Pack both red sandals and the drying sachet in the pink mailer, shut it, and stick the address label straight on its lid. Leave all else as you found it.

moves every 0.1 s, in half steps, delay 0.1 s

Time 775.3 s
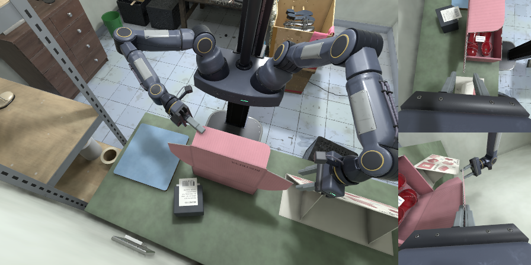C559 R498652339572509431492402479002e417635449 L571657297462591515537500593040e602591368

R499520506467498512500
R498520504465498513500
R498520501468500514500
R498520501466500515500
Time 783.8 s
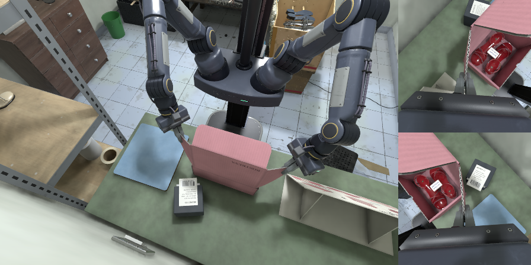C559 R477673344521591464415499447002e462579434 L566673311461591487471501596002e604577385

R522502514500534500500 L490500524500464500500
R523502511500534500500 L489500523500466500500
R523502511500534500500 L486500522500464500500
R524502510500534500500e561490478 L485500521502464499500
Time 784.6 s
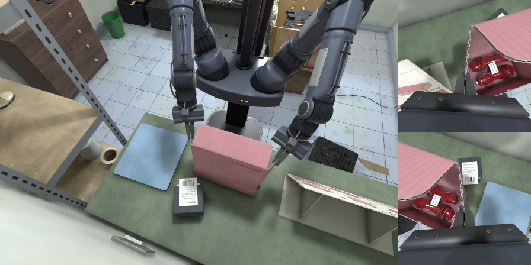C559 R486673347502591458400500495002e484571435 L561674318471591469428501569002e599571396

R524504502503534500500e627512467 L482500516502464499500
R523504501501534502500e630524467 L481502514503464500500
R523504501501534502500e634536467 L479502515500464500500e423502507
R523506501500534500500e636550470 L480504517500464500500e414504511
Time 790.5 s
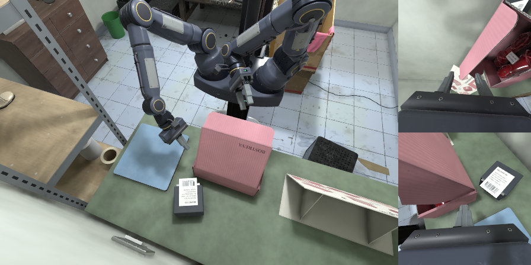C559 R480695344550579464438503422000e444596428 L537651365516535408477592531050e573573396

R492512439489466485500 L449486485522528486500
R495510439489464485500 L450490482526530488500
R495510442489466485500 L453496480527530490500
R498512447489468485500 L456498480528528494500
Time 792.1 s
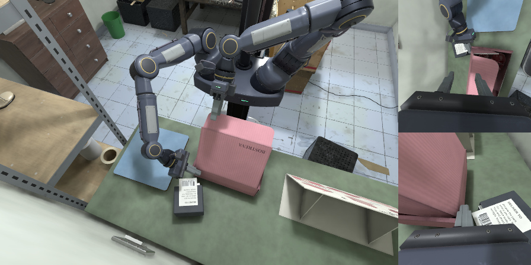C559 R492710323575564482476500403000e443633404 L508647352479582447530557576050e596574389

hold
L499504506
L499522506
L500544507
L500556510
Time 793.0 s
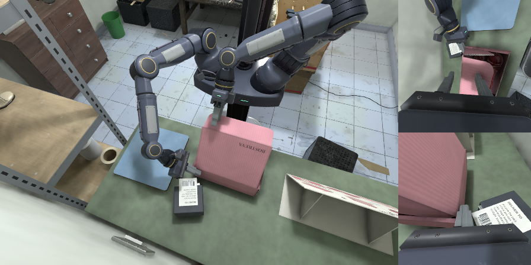C559 R492710323575564482476500403000e443633404 L509660355479582446529558576050e592575387

L510550530
L508550529
L507550527
L505550521
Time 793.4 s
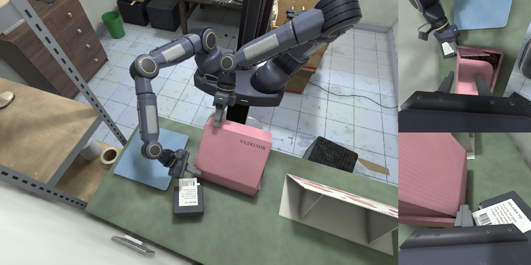C559 R492710323575564482476500403000e443633404 L511670360479582446529558576050e588576385

L505548516
L501546512
L500540507
L500538503
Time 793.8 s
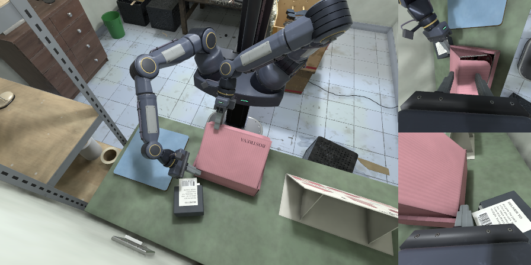C559 R492710323575564482476500403000e443633404 L512679362479582446530557576050e583579382

L497536500
L496534498
L498530497
L500530500
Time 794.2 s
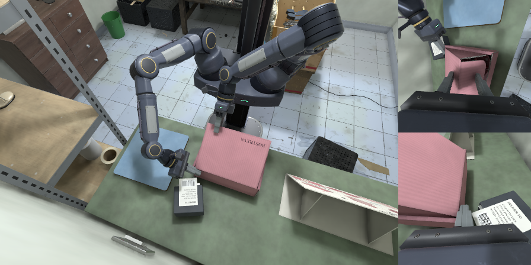C559 R492710323575564482476500403000e443633404 L512686362479582447530557577051e578582379

L501532504
L500536507
L500534507
L500534507
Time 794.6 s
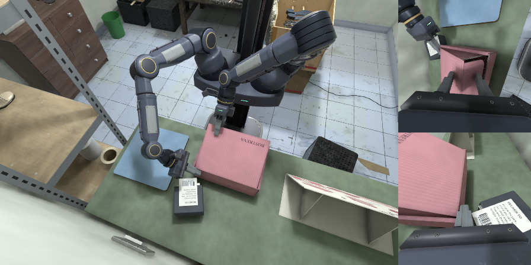C559 R492710323575564482476500403000e443633404 L513692363479582447530557576051e574585377

L500532507499500498525
L500522503
hold
hold
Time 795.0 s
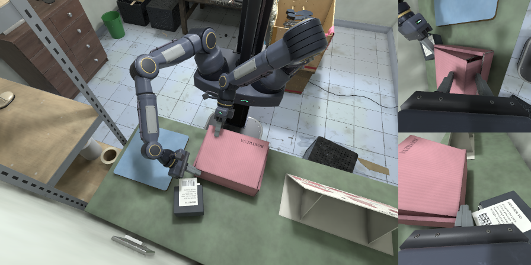C559 R492710323575564482476500403000e443633404 L513697364479582446530557576058e570588375

hold
hold
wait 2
L503512515501498502500
L508524524
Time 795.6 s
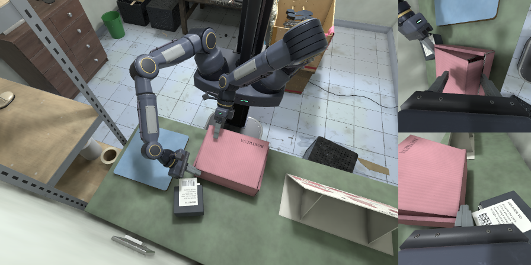C559 R492710323575564482476500403000e443633404 L513697364480582446530557576076e570588375

L508536524
L505540516
L502542513
L503542510
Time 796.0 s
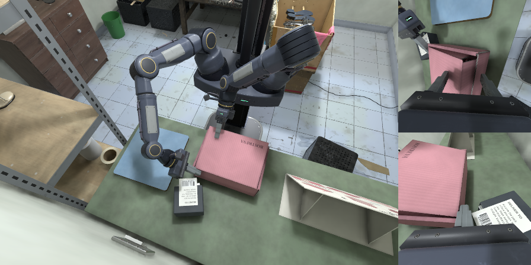C559 R492710323575564482476500403000e443633404 L514702367479582446529557577076e565592373

L500536507
L500532507500500500500
L501526504
L501524504
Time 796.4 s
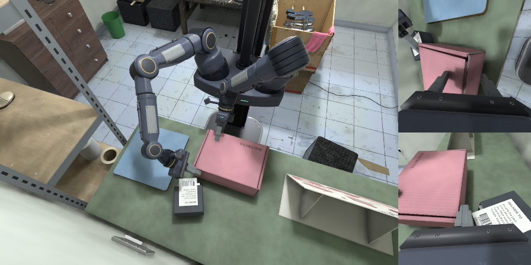C559 R492710323575564482476501403000e443633404 L515710368479582446529558576076e560598370

hold
L500508503
hold
hold
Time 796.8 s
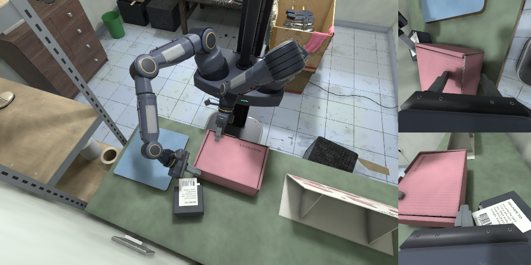C559 R492710323575564482476500403000e443633404 L515712368479581446529558576077e558600369

R491484501 L502482506
R482466499 L505456511503500498460
R474452499 L516440523508502497460e559448516
R473452500497498500540 L534442537514502495460
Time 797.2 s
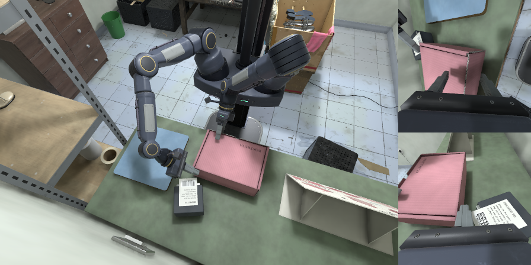C559 R489705322575564482476501403000e443631404 L516706369479582447529557577076e561596371

R473458500492498506540 L555446552521504492460
R477472502488500511540 L570450563528506487460
R484488505482500516540 L577454568529506486460
R486500505479500518540 L580456563532506486464
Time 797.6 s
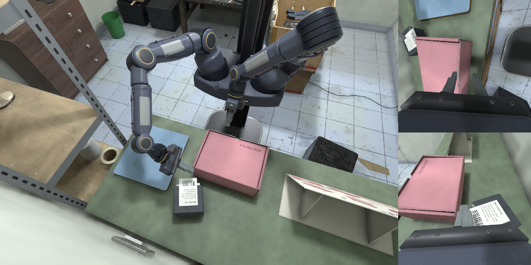C559 R484698322571567479477494403003e442625407 L528695379484591461535542583036e578583378

R488504507478500521536 L578458542536506491500
R488506507478500521500 L571460515536508496500
R488506507476500522500e493494510 L553468471535508504500
R488506507477500519500 L529482432531506512500
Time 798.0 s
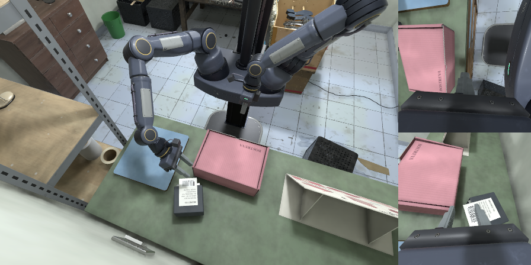C559 R482698322561572468480475405046e441619412 L543687385487598484541520589000e604574390

R486504505477500519500 L511494403525504517500
R486504505478500521500 L501502396517504517500
R488504507478500521500 L496504396515504517500
R489504508478498521500 L495504395515502517500
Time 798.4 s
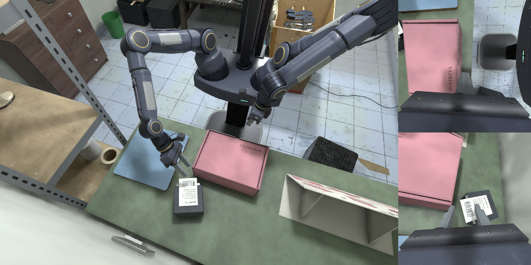C559 R479699323550575456485458411046e439615416 L545685366476597501542510590000e619579388

R488502507478500521500 L495504395516502518500
R488502507478500521500 L495504398514502519500
R488502507475500520500 L495504398514502519500e521598420
R488502507477500519500 L493504399513502518500e517612421
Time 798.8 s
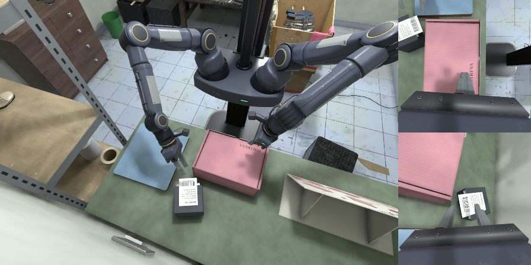C559 R477700323539574445493443418046e439611420 L544686344463592512543505590000e626593375

R489502505479500518500 L493504401513502515500e505612425
R491502504483500517500 L496504409512502516500e493608433
R492502506487498512500 L495502429509502513500e487594445
R494500505491500509500 L497504452506500508500
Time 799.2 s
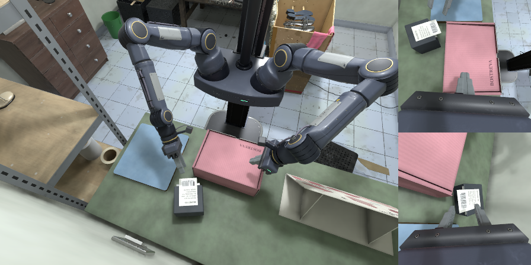C559 R475700324530570435501432427046e438608422 L543686324453586522544501590000e629613363

R496500505495500504500 L497502475504500505500
hold
hold
hold
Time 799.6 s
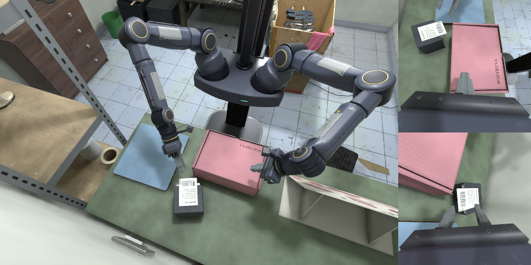C559 R475700324529568433503429429046e438608422 L543687318451584525544499590000e629620359

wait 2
R504518492
R509534481
R512544476
R511538477498502501500
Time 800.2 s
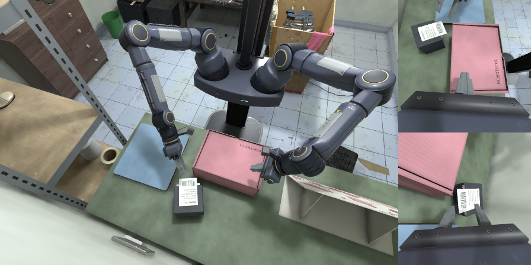C559 R476703322529569433503430429046e439611419 L542687319451584524544500590000e629620359

R510528480
R509522481
R507518482
R505516484
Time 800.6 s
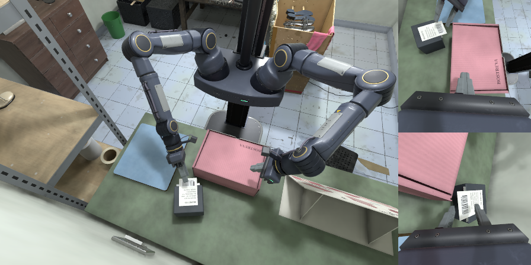C559 R478709317528568433503429429046e441616413 L542687319451584524544500590000e629620359

R503510490
R503504498
R500490500
R499482498
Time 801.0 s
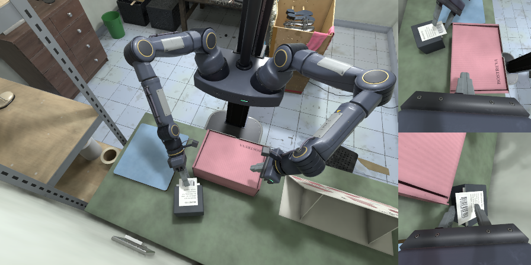C559 R479712314528568433503429429046e442618410 L542687318451584524544500590000e629620359

R499486498
hold
hold
R498500501500500500460
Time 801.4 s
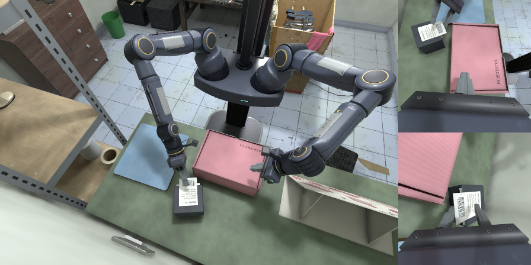C559 R479709313528569433503429429047e443616411 L542687319451584524544500590000e629620359

R498500501500500500460
R498500501497500500460
R498498501497500500460
R499498496497500500469
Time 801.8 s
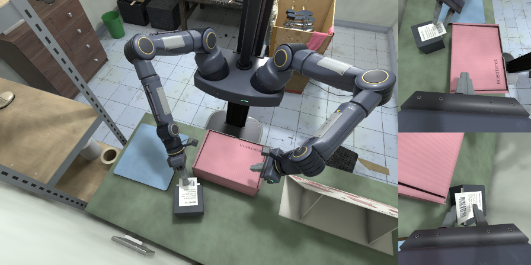C559 R479709314528569433503430429030e443616411 L542686319451584524544500590000e629620359

hold
hold
hold
hold
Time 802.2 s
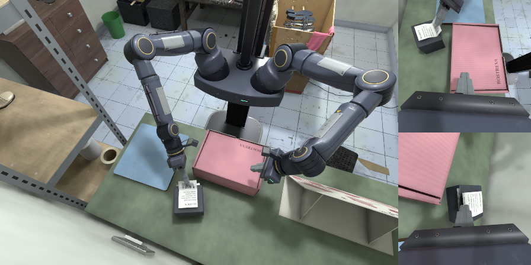C559 R479708312528567432503428430000e442617411 L543687318451584524544500590000e629620359

hold
R499490508502500499500
R500468507
R502438496
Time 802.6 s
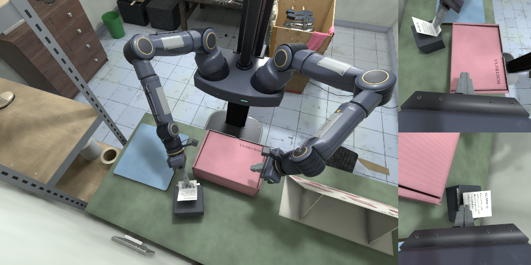C559 R479708313528567431503428431000e442617412 L543687318451584524544500590000e629620359

R511428492502502499500
R533434508495512496500
R558448532485520493500
R574460550477524492500
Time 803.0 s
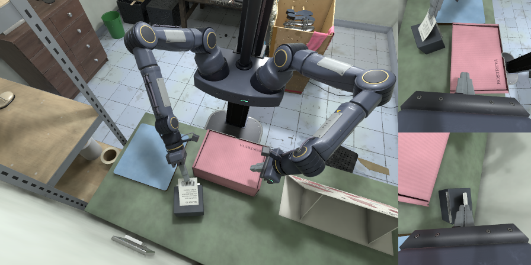C559 R481694312527566430500427431000e447606414 L542687318451584524544500590000e629620359

R573468556474526492500
R582472562477528492500
R586474564484526495500
R589478564497522500500e601460476
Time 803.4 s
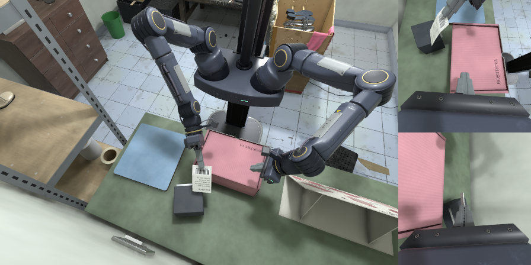C559 R497687322516552416484418445000e458595414 L542687319451584524544500590000e629620359

R590482563510520503500e613454489
R591484560520516503500e617452504
R586486556525514504500e606456517
R569488544522510504500e586468516 L498498504
